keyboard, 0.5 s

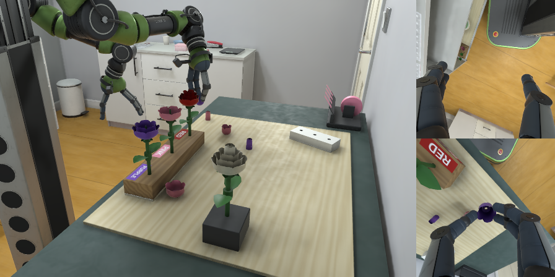R -27 330 1058, 1 100 1, -48 0 87, 26, tips 0 -22 145, 12 21 146, -12 21 146. L -325 440 1173, 15 99 0, -99 15 1, 126, tips 0 75 145, 12 -74 147, -12 -74 147. Base. Camera 1308, 0 42 91, 100 0 0

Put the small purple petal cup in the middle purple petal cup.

R> a24 r81 s84 q11 x15
